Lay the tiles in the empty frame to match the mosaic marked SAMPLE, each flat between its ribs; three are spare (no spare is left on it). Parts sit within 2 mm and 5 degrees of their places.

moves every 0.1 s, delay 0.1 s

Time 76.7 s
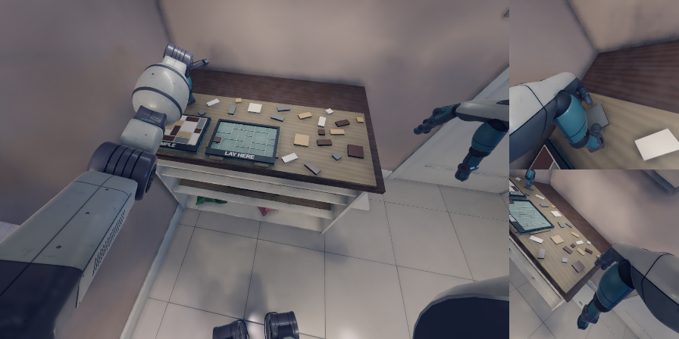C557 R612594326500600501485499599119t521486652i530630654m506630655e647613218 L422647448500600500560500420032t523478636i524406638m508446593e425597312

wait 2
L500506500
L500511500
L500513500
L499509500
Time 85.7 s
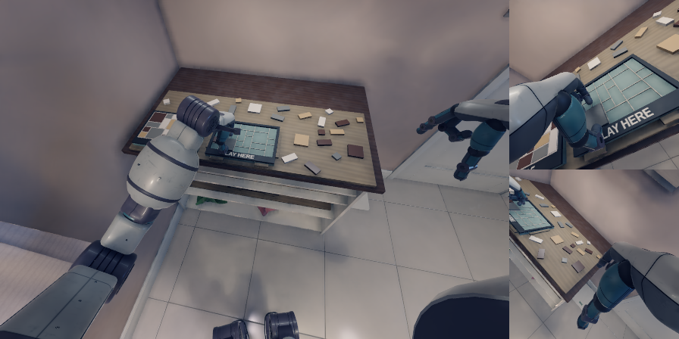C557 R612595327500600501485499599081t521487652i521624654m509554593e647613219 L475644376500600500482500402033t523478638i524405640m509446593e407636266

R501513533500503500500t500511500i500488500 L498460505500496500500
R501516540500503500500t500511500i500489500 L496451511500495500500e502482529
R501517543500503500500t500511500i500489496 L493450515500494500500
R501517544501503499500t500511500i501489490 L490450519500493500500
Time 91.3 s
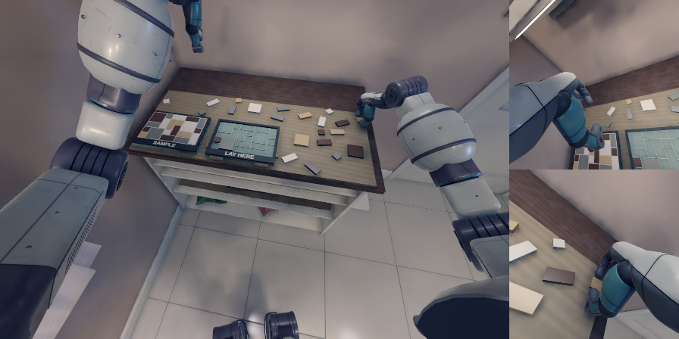C557 R614651414501600500509500600016t524532633i525584635m509554593e631614276 L460572406500600500515500401033t523478638i524405640m509446593e411592310

Ri501495500
Rt500501500i501495500
Rt500502500i501495500
Rt500503500i500495500
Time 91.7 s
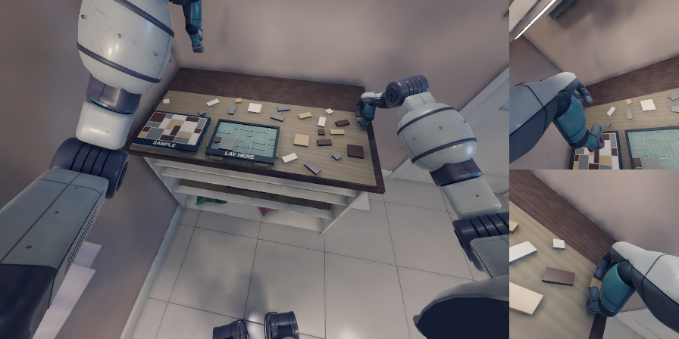C557 R614651414501600500509500600010t524535633i527578635m509554593e631614276 L460572406500600500515500401033t523478638i524405640m509446593e411592311

Rt500499500i499500500
Rt500502498i500498498m500500498
Rt501504497i501495497m500499496
R500496500t501506497i501494497
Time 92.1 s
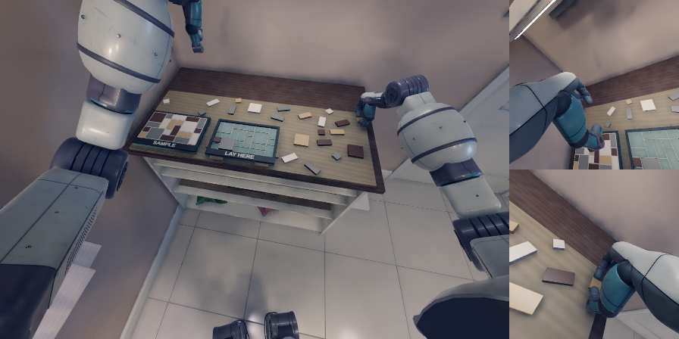C557 R614651414501600500509500600010t524535633i526577635m509554592e631614276 L460572406500600500515500401033t523478638i524405640m509446593e411592311

R500489500m500500496
R494480499t500507498i501492498m500500496
R481473497500501500500m500500496
R466475494m500500496
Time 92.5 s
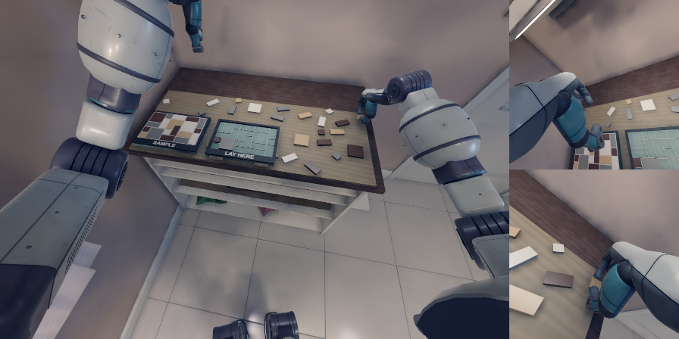C557 R612646414501600500509500600010t524536633i526577636m509554587e632613277 L460572406500600500515500401033t523478638i524405640m509446593e411592311

R453485492500501500500
R446495490499501500500i502493496m500500496
R443499490499502500500
R444499490500502500500m500500496
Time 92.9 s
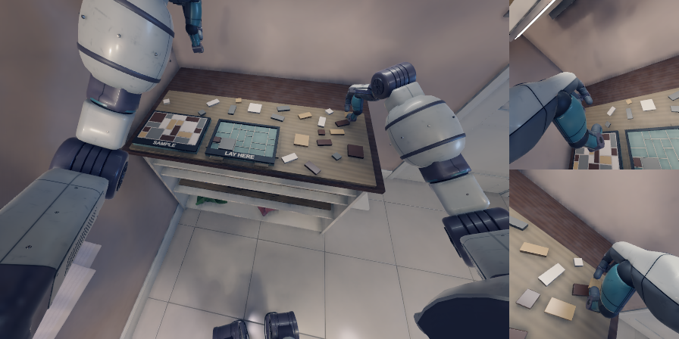C557 R594640410501600500511500599009t524535634i527577636m509554583e628616279 L460572406500600500515500401033t523478638i524405640m509446593e411592311

R444500490
R444500490500501500500
R444500490499502500500m500502499
R443501490
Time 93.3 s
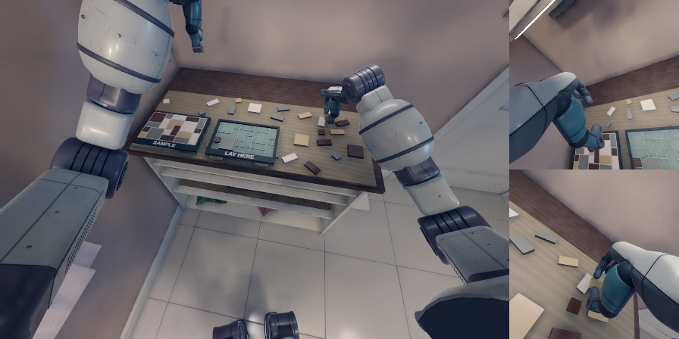C557 R571640407501600500513500599010t524535634i527576636m509554580e619622282 L460572406500600500515500401033t523478638i524405640m509446593e411592311

R444500491500502500500
R444500490e471511511
R444500490500502500500e470510512
R444500490
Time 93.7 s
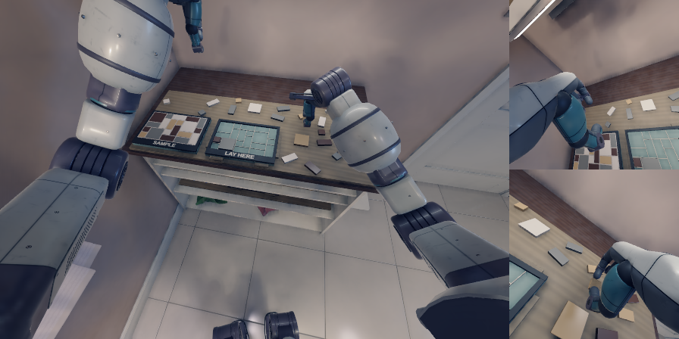C557 R549640402501600500516500599010t524535634i527576636m509556579e607627286 L460572406500600500515500401033t523478638i524405640m509446593e411592311

R444500490500501500500
R444501490499501500500
R444500490500502500500
R444500490500502500500e462506511
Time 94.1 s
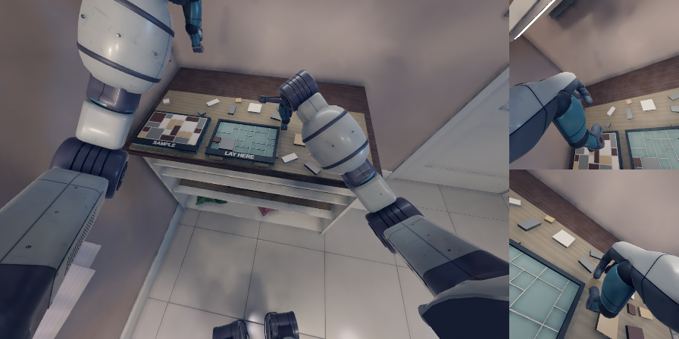C557 R526640399500600499518501598010t524535634i527576636m509556579e593631291 L460572406500600500515500401033t523478638i524405640m509446593e411592311

R444501489500502500500e462504510
R445501491e462503510
R447503491500501500500e462504507
R458506492500501500500e469504504
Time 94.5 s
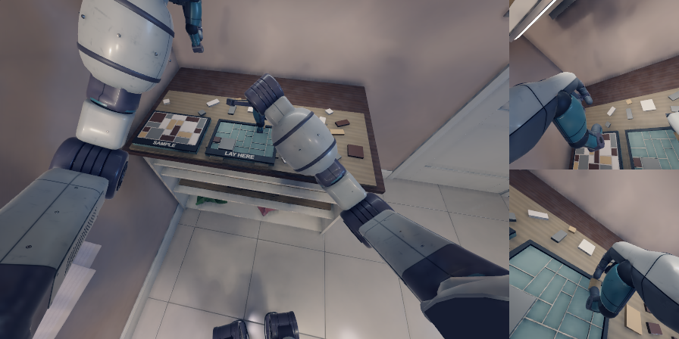C557 R504640395500600500520500598010t524535634i527576636m509556579e577633296 L460572406500600500515500401033t523478638i524405640m509446593e411592311

R473508495e480503500
R488508497500501500500e491502498
R496505499
hold
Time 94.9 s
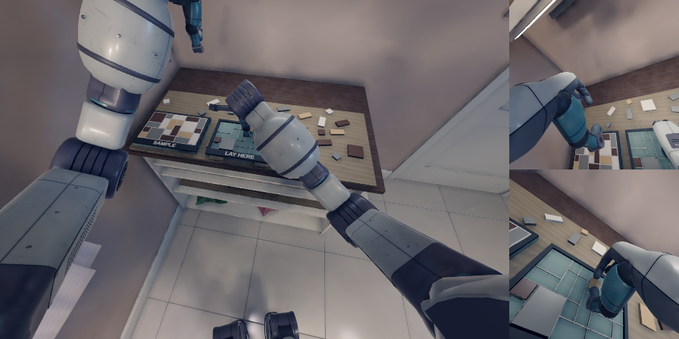C557 R494643393501600500522500598010t524535634i527576636m509556579e568634296 L460572406500600500515500401033t523478638i524405640m509446593e411592311

hold
Rt502508497i500494497
hold
hold
R501502499500502500500
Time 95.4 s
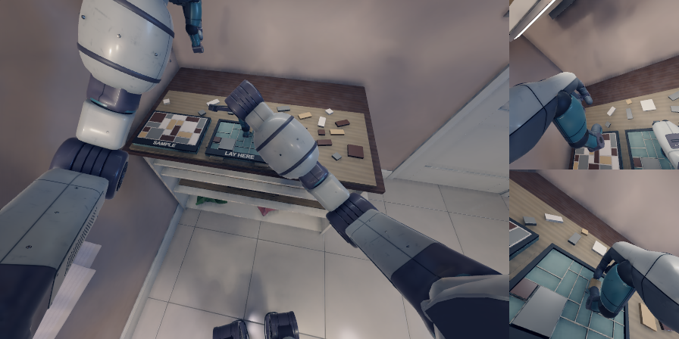C557 R494644393500600500522500598011t525535634i526576635m509556579e568634296 L460573406500600500515500401033t523478638i524405640m509446593e411592311

R502504499500504500500
R501508499
R500510500t501506497i501495498
R500508500t500502499i500498499
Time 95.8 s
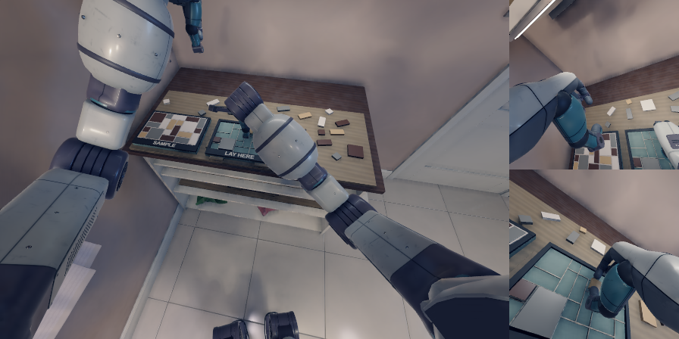C557 R495645393500600500525500597011t525535634i526576635m509556579e567635295 L460573406500600500515500401033t523478638i524405640m509446593e411592311

R500504500t500499500i500501500
hold
R500499500t500498500i500501500
R500494500t500498500i500502500
